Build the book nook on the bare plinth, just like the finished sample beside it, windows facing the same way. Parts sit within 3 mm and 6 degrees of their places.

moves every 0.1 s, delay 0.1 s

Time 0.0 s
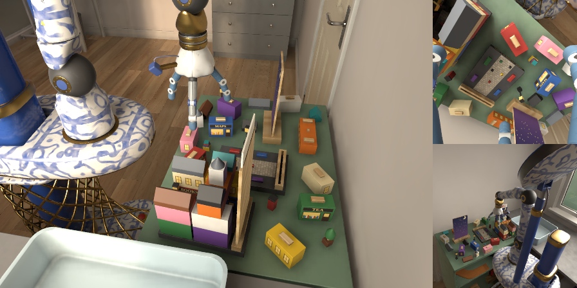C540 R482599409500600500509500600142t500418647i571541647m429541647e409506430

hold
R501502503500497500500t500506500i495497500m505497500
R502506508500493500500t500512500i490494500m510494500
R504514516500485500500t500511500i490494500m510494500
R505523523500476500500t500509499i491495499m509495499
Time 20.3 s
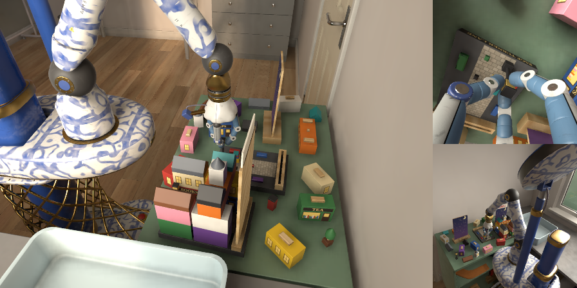C540 R497639420505600499528499596011t500491647i514507647m486508648e440516430

Rt500493500i504503500m496503500
Rt500491500i504503500
Ri502502500m499500499
Ri499500500
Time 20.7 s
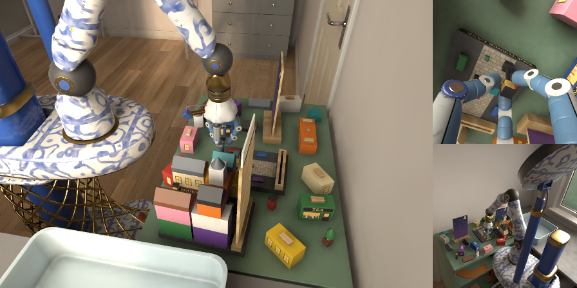C540 R497639420505600499528499596022t500483647i518510647m483510647e440516430

hold
hold
R500495500t500495500i504502500m495503500
R498489499t500489500i509505500m491505500
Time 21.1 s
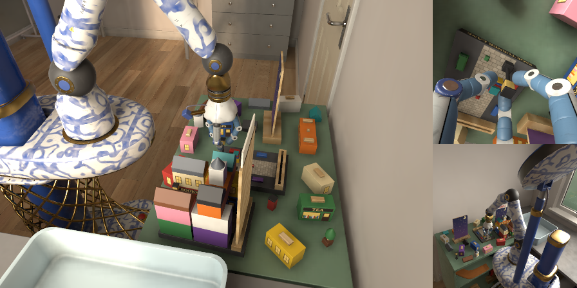C540 R497638420505600499528499596024t500480647i517510647m483510647e439516430

R493483496499502500500t500485500i513508500m486508500
R485481492499504500500t500485500i514508500m486508500
R474481486498507500500
R465484480497509500500m495503500
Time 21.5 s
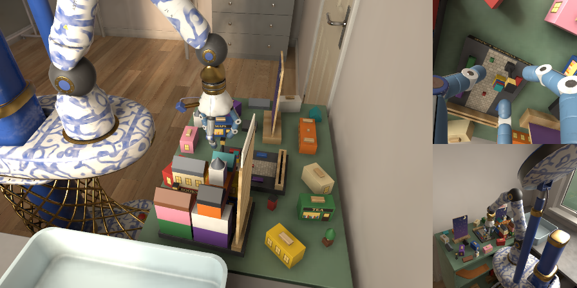C540 R491630417505600497534501594058t500462647i532518647m468519647e430511430

R460489477496510500500
R458495476496511500500
R458503476496512501500
R460511478496511501500
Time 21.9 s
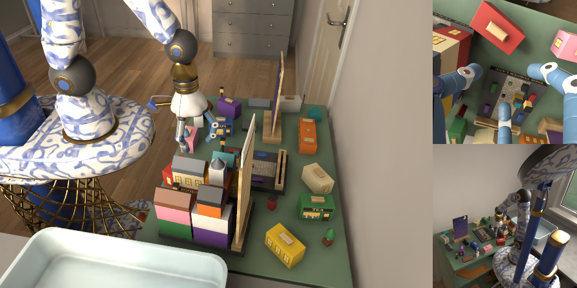C540 R471629406504599491550506586062t500461647i534520647m466519647e416507430

R469518483497508501500
R480521489498505501500
R489518494499503501500
R495512497
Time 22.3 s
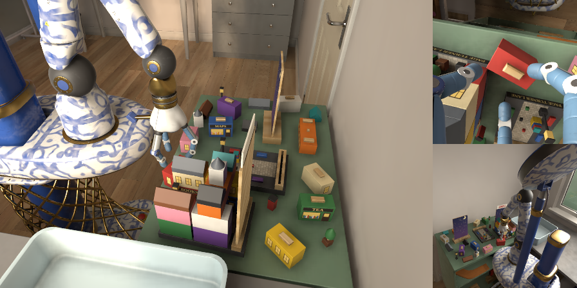C540 R463636402503599488556508582062t500461647i534520647m466519647e417508428

R499506499
hold
hold
hold
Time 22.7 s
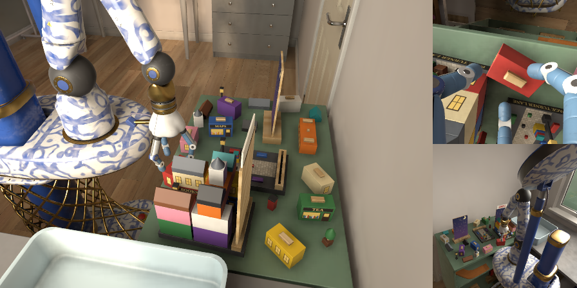C540 R463638402503599488556508582062t500461647i534520647m466519647e419508428

R500507500
R500516500
R500522500
R500522500
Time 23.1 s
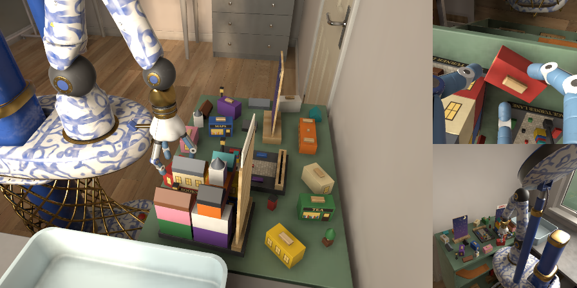C540 R463643402503599488556508582062t500461647i534520647m466519647e426510427

R500516500
R500509500
hold
R500501500
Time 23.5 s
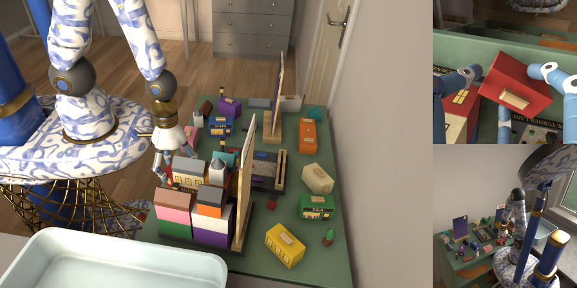C540 R463648402503599488556508582062t500461647i534520647m466519647e431512426

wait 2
Rt500507500i492496500m508496500
hold
Rm506496500
Ri497498500
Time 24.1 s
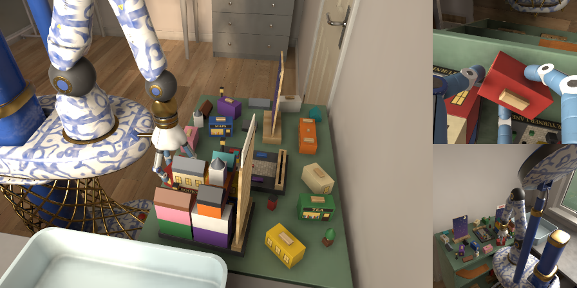C540 R463648402503599488556508582049t500467647i528516647m472516647e431512426

Rt500501499i495497499m503498499
Rt500502498i494496498m505497499
Ri492495498m506497499
Rt500504498i492495497m507497498
Rt500504499i491496497m508498498
Rt500505500i490497497m509499498
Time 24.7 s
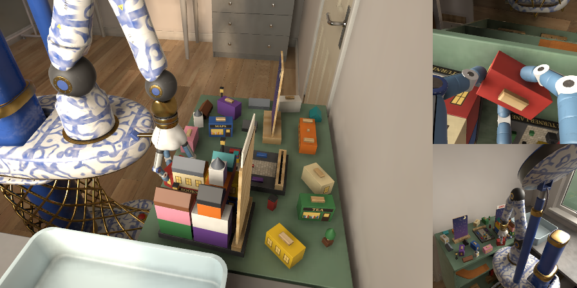C540 R463648402503599488556508582047t500467646i527514647m473514647e431512426

hold
hold
R500494500
R500487501500502500500
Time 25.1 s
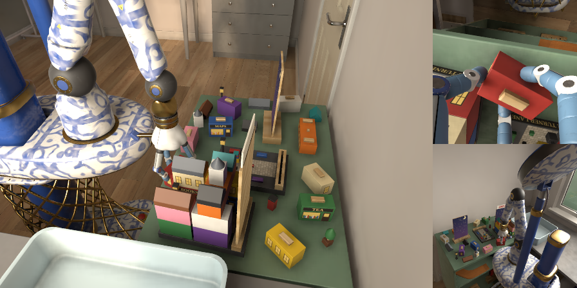C540 R463648402503599488556508582046t500468647i527515647m473516647e430512426

R503476505500507500500
R507466510500514500500
R514461517500524500500
R521461522500531500500
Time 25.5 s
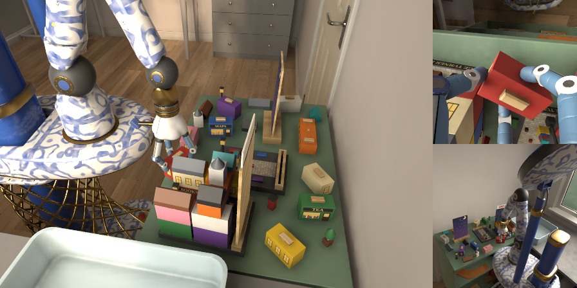C540 R466634406501599488572508569046t500469647i527515647m473516647e419508430

R529466525500534500500
R535471526500535500500
R540477526501534500500
R542482525501533500500
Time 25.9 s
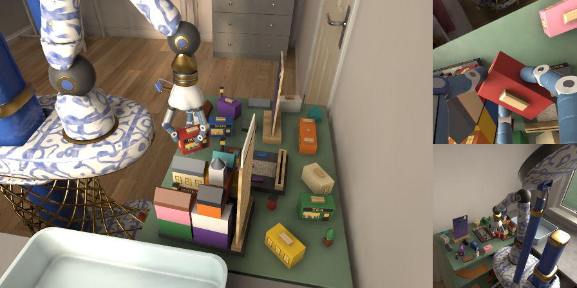C540 R478622415495599488595508531046t500469647i527515647m473516647e421508433

R544488524501531500500
R544494524500528500500e536513515
R539502520500523500500
R531508515500517499500
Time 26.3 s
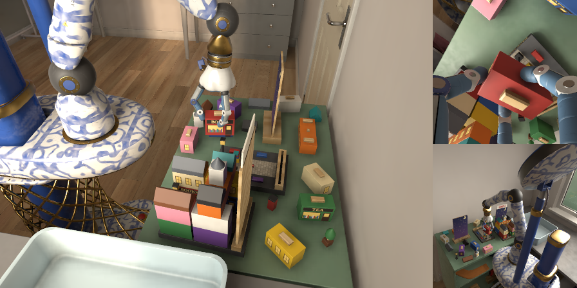C540 R496618425490599492599509488046t500469647i527515647m473516647e436514438

R519510507501510499500
R508510503501505499500
R502506501
R500502500
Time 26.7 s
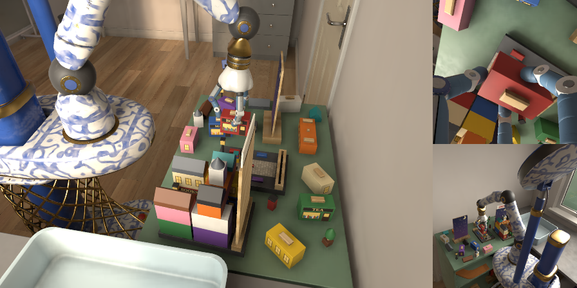C540 R504622428489599494596509474046t500469647i527515647m473516647e442517440

hold
hold
R499508500499500499500
R499517500499500498500
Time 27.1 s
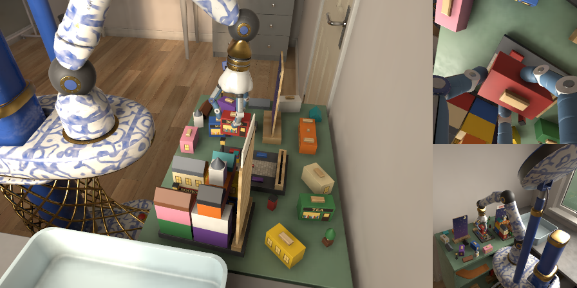C540 R503624428490599493596508474046t500469647i527515647m473516647e442517440

R499524500
R499526500
R500529501
R500529500
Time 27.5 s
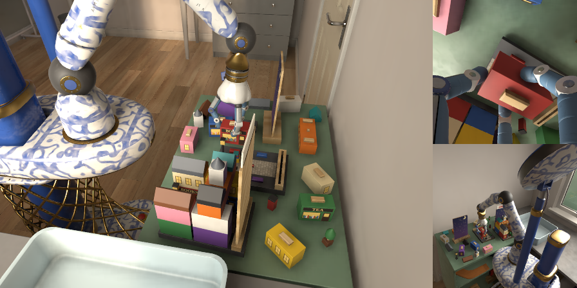C540 R503635429491599493596507475046t500469647i527515647m473516647e447520441

R500522500
R500512500
R500507500
R499505499
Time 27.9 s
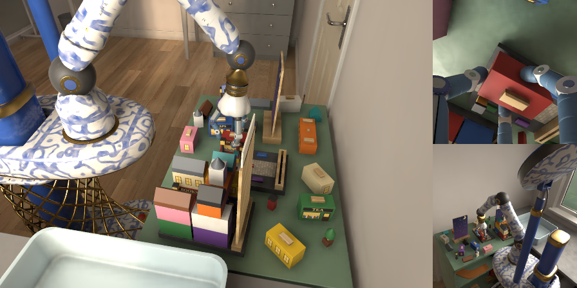C540 R503642429491599493596507474046t500469647i527515647m473516647e451523441

R500503500
R500501500
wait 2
Rt500499500i499500500m501500500
Rt500500499i499500500m501500500
Rt500499500i501500500m499500500
Rt500499500i501501500m499501500
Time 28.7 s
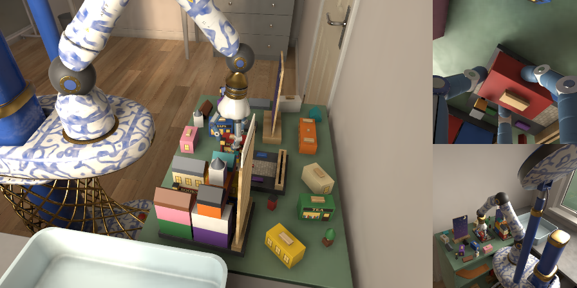C540 R503643429492599493596506475050t500467647i528515647m471517648e451523441

Rt500498501i502501500m498501500
Rt500497500i502502500m498502500
Rt500493500i506504500m494504500
Rt500495500m495503500
Rm497502499
Rt500499500
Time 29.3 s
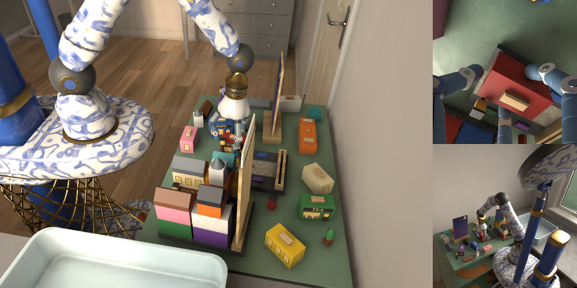C540 R503643429491599493596506475062t500461647i534519647m466520648e451524441

hold
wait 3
R500494500t500506500i494497500m505497500
R500487499t500512500i489494500m510494500
R503478495500502500500t500513500i489494500m510494500
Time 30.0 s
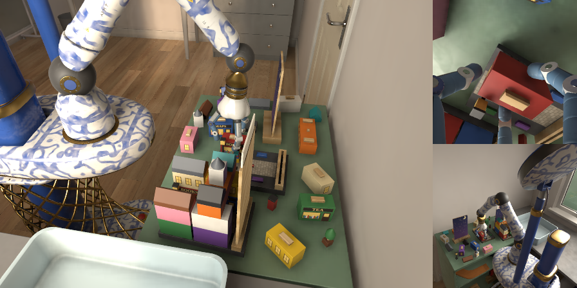C540 R503641428492599493596506475053t500466647i530517647m470518647e450522441

R507473489500503500500t500502499i497498499m502498499
R514475475499507499500t500505498i491495496m508495497
R520480462499510499500t500510496i486493494m513493495
R524488454498512499500t500512497i487493495m513493496
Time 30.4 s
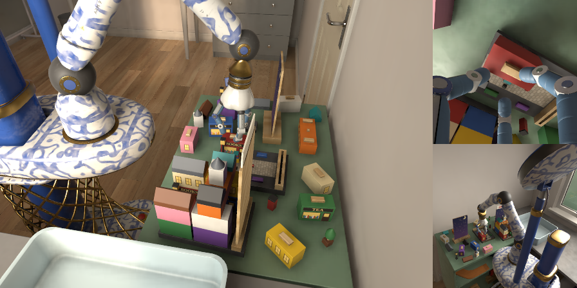C540 R509631419492599493594505465031t500475645i519511644m480512644e449521437

R526495451498513499500t500498502i503502503m497502503
R526501450498514498500t500497502i503502503m497502503
R525506449498514498500t500495502i507504503m494503503
R523512450498513498500t500498501i504502501
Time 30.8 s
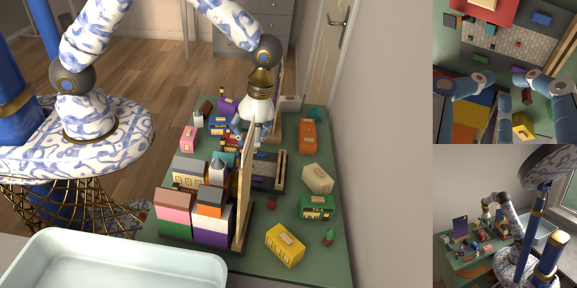C540 R518630400492599492586503449029t500477646i518511645m481511646e458529430

R522519453498512499500
R518524461498510499500
R513527471498508498500
R507523483
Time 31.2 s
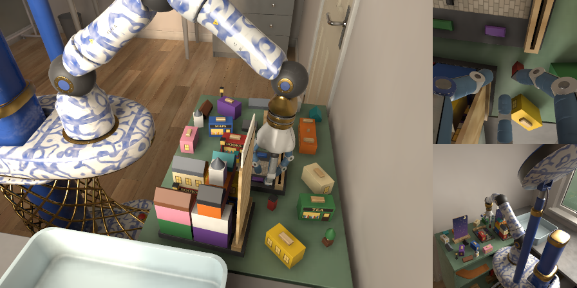C540 R526638381491599492577501436034t500475647i522512646m479512646e468541421

R503516494499501499500
R501508499
hold
hold
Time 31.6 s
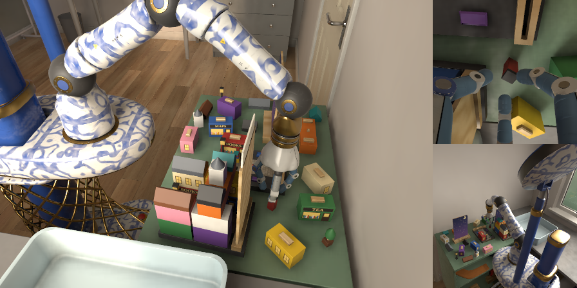C540 R527644378492599490575500434034t500475647i522512646m479512646e470544420

hold
R500506501
R501512502
R501516501
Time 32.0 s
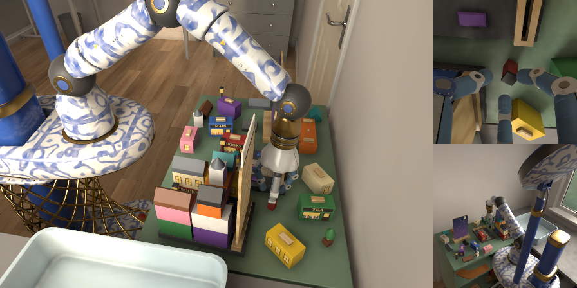C540 R527646378492599490575500434034t500475647i522512646m479512646e470545420

R500517500
R499513500
R500508500
R500503500
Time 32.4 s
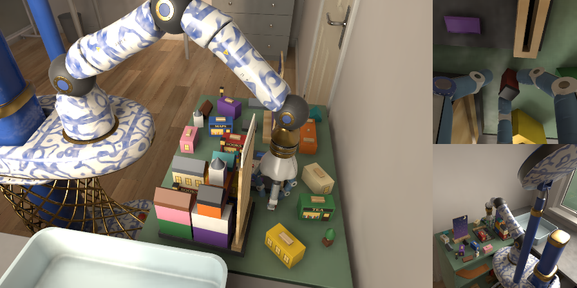C540 R527652378492599490575500434034t500475647i522512646m479512646e472548420

hold
hold
Rt500507501i495497501m505497501
Rt500506502
Rt500506502i495497500m506497500
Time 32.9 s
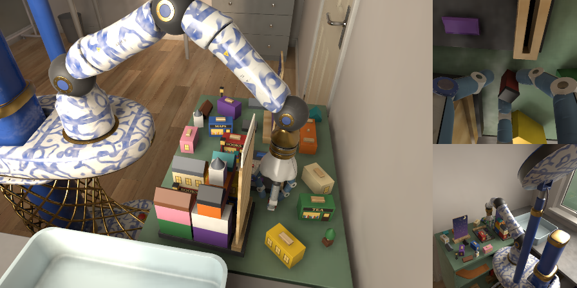C540 R527652378492599490575500434025t500480648i518510647m483510647e472548420

Rt500509499i496498499m503498499
Rt500509498
Rt500507498i497499499m501499499
Ri496498499m502500499
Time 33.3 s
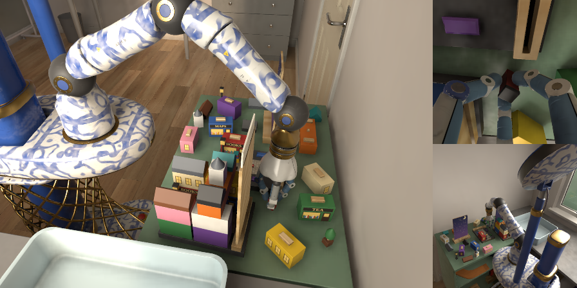C540 R527652378492599490575500434016t500489647i516509647m484509647e472548420

Ri495498500m503500500
Ri494497500m504500500
Rt500502500i494498499m505499500
Ri494498498m506499499
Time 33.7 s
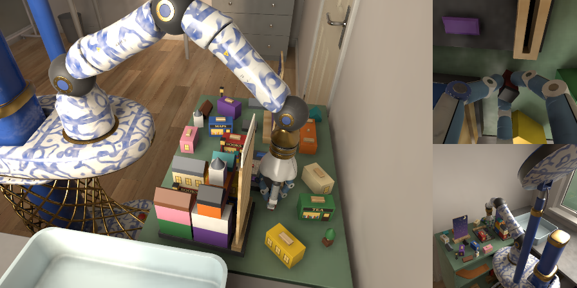C540 R527652378492599490575500434014t500490647i514508648m484509648e472548420

Rt500503499i497499497m507499497
R500499500
R500494500
R500487502500502500500
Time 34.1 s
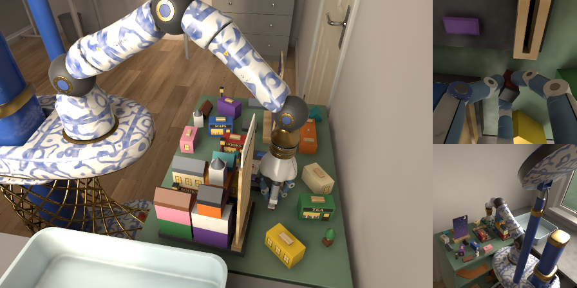C540 R527651378492599490575500434014t500491647i516508647m485510647e472547420

R500478508500509500500
R501471516500517500500
R499470525500526500500
R496474532500533500500
